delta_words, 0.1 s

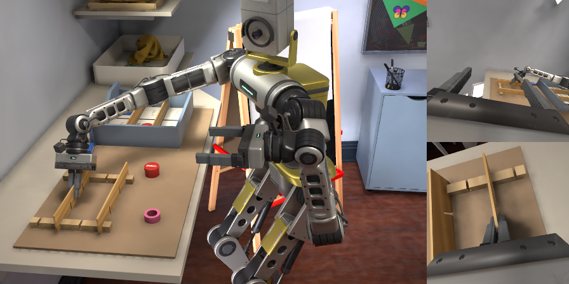R -426 815 1181, -6 83 -55, -99 0 11, 4. L -16 490 889, -97 7 21, 22 1 98, 110. Base. Camera 859, -1 48 88, 100 1 0

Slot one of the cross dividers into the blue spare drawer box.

R up 11 close 4 L right 0 B500500500
